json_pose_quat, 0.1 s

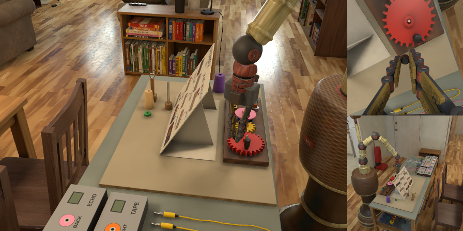R 523 65 133, 1 1 -100, -70 71 0, 16. Base. Camera 886 885 751, -16 -83 -53, -98 19 0
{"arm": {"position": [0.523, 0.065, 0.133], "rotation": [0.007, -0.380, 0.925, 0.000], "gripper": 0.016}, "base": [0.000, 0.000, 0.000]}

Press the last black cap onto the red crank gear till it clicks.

{"arm": {"position": [0.476, 0.030, 0.128], "rotation": [0.000, -0.380, 0.925, -0.002], "gripper": 0.008}}
